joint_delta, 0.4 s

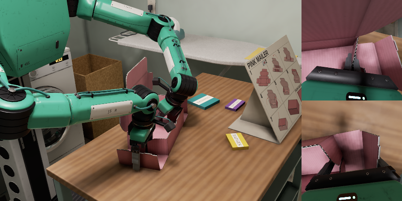R joints 70 24 -95 89 78 -77 -122, 559 -65 20, -9 4 -100, 13 -99 -5, 110. L joints 68 29 -94 81 97 -99 -136, 501 173 18, -57 11 -82, 17 99 1, 3. Torso joints 684. Base. Camera 987 -801 633, -42 79 -44, 89 45 -5

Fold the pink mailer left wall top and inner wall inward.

R496493496489494503499500 L488494496482499508487502 T499 B500500500
